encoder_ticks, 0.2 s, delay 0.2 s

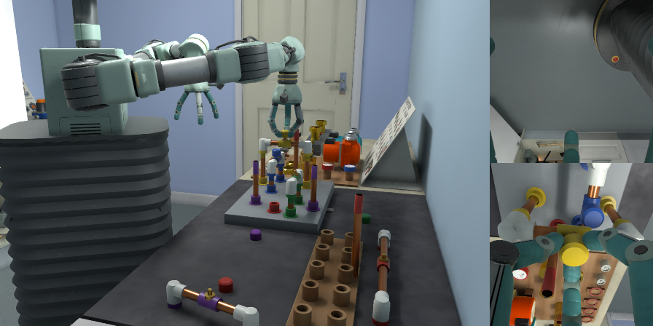R joints 97 2 -90 61 -121 114 75, 574 29 199, -1 1 -100, -60 80 1, 21, tips 0 -16 146, 17 10 146, -16 10 145. L joints 112 68 -97 135 -113 115 -61, 334 303 216, 0 0 -100, 0 -100 0, 142, tips 0 82 147, 71 -41 147, -71 -41 147. Torso joints 327. Base. Camera 181 -1216 441, 20 95 -25, 98 -21 0
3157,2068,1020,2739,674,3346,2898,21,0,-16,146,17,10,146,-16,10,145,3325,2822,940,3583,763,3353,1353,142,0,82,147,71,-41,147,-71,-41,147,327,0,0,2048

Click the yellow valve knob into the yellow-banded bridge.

3148,2070,1020,2745,671,3339,2906,6,0,8,131,-15,-8,122,15,-7,122,3325,2821,940,3584,763,3353,1354,142,0,82,147,71,-41,147,-71,-41,147,327,0,0,2048
